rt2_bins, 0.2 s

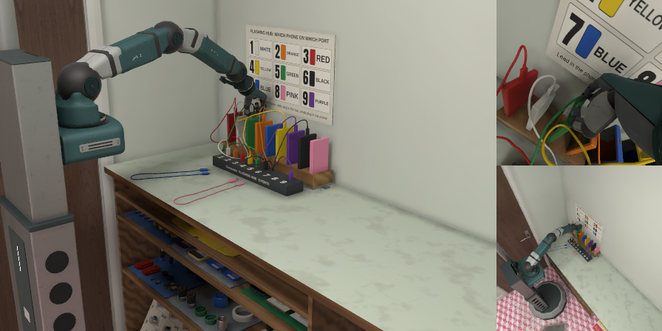R 815 224 172, 6 20 -98, 100 2 6, 2, tips 19 34 107, 19 57 107, 7 45 63. Base. Camera -550 -1573 732, 56 76 -32, 80 -60 -1

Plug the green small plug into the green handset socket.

0 128 128 128 125 128 130 255 128 128 128 128 128 128 128 128 128 128 128 128
